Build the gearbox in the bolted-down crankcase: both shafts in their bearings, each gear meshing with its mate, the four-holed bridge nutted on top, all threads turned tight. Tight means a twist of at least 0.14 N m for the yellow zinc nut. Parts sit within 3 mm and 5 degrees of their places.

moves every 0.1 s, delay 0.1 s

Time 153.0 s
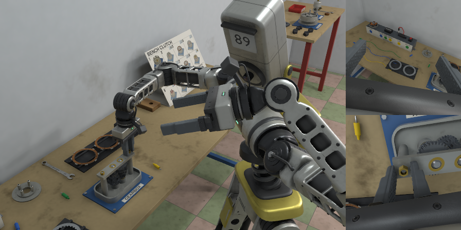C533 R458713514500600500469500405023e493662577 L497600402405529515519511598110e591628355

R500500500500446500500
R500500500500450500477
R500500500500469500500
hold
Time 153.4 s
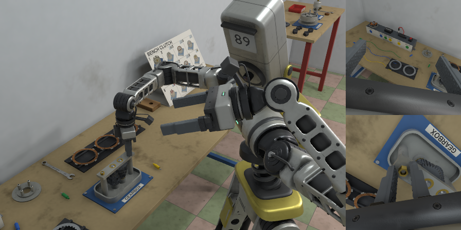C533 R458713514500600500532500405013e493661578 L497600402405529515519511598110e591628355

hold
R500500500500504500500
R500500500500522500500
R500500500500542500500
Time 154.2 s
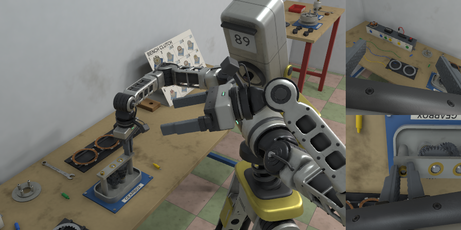C533 R458713514500600500447500415012e493663577 L497600402405529515519511598110e591628355

R500500500500554500500
R500500500500554500500
R500500500500553500500e500500500
R500500500500553500500
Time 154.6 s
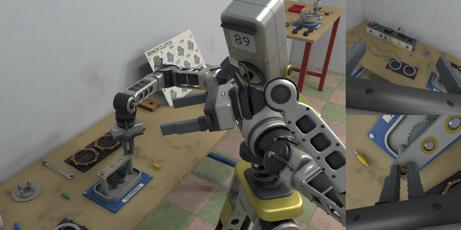C533 R458713514500600500405500470012e493664577 L497600402405529515519511598110e591628355

R500500500500554500500
R500500500500554500500
R500500500500553500500
R500500500500553500500
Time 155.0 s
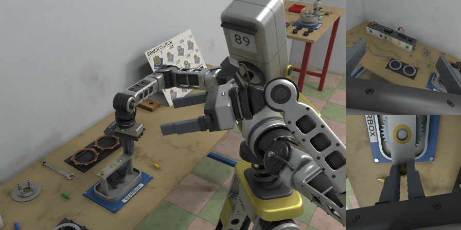C533 R458713514500600500413500548012e493665577 L497600402405529515519511598110e591628355

R500500500500553501500
R500500500500553501500
R500500500500554500500
R500500500500554500500
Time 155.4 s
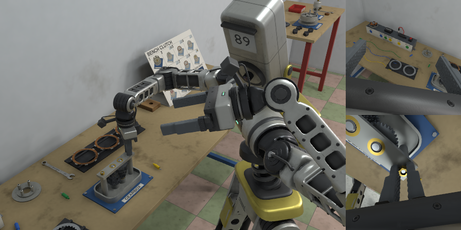C533 R458713514500600500484500599012e494668576 L497600402405529515519511598110e591628355

R500500500500553500500
R500500500500553500500
R500500500500553500500
R500500500500553500500e501503500
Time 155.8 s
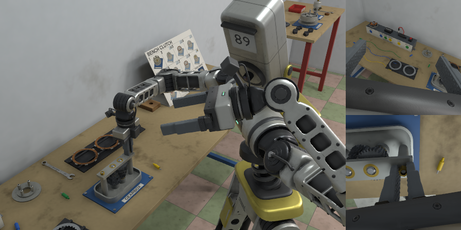C533 R458713514500600500560500580012e494670576 L497599402405529515519511598110e591628355

R500500500500554500500
R500500500500554500500
R500500500500553500500
R500500500500550500500
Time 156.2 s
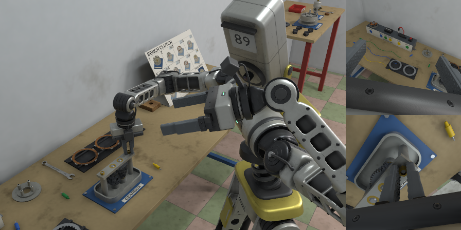C533 R458713514500600500599500512012e494672575 L497600402405529515519511598110e591628355

R500500500500531500500
R500500500500511500500
hold
hold
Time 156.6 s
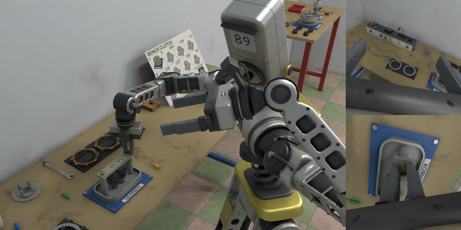C533 R458713514500600500599500484012e494673575 L497600402405529515519511598110e591628355

R500500500500500500511
hold
hold
hold
R500500500500496500500
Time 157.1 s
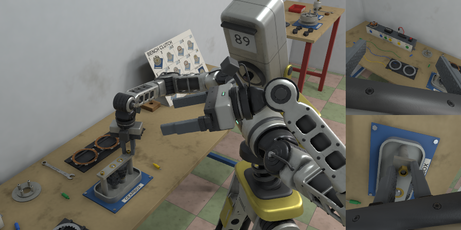C533 R458713514500600500599500484023e494673575 L497600402405529515519511598110e591628355

R500500500500477500500
R500500500500457500500
R500500500500449500500
R500500500500447500500
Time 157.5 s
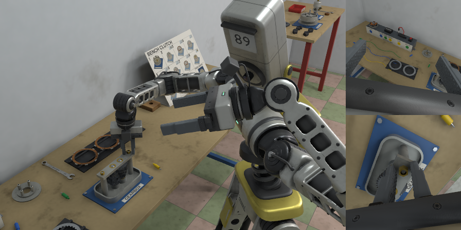C533 R458713514500600500598500517023e494672575 L497600402405529515519511598110e591628355

R500500500500446500500
R500500500500447500500
R500500500500447500500
R500500500500447500500
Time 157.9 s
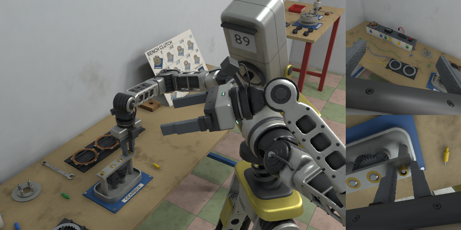C533 R458713514500600500556500583023e494670576 L497600402405529515519511598110e591628355

R500500500500446500500
R500500500500446500500
R500500500500447500500
R500500500500447500500
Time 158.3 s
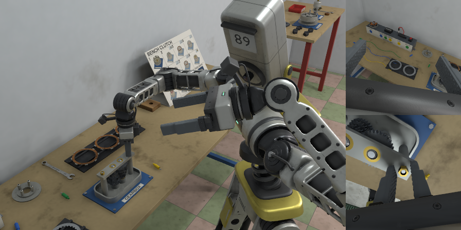C533 R458713514500600500469500595023e494667576 L497600402405529515519511598110e591628355

R500500500500446500500
R500500500500446500500e499492502
R500500500500447500500
R500500500500447500500
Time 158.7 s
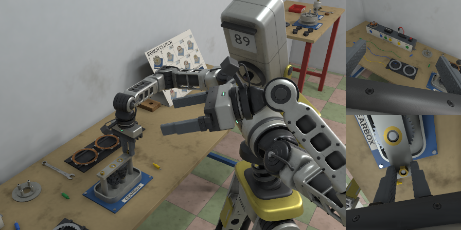C533 R458713514500600500410500544023e493665577 L497600402405529515519511598110e591628355

R500500500500447500500
R500500500500447500500
R500500500500446500500
R500500500500446500500
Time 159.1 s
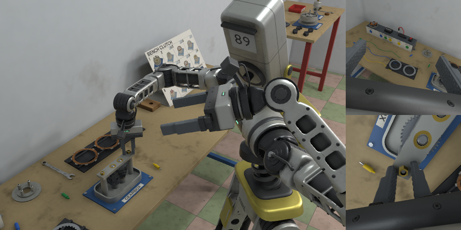C533 R458713514500600500406500466023e493663577 L497599402405529515519511598110e591628355

R500500500500447500500
R500500500500447500500
R500500500500447500500
R500500500500447500500
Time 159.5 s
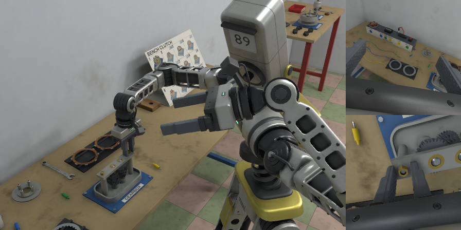C533 R458713514500600500460500408023e493662577 L497600402405529515519511598110e591628355

R500500500500446500500
R500500500501450500477
R500500500501469500500
R500500500500489500500
